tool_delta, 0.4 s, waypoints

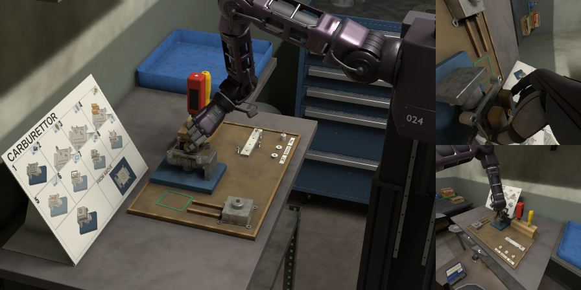R -50 983 1599, -58 79 20, -32 0 -95, 37, tips 12 5 104, 12 73 105, 5 37 62, -8 34 55, -18 33 50. Base. Camera 2002, 1 53 85, 100 -1 0

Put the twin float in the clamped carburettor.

R484499477500504500501t500500500i500500500m500500500l501499500 B500500500
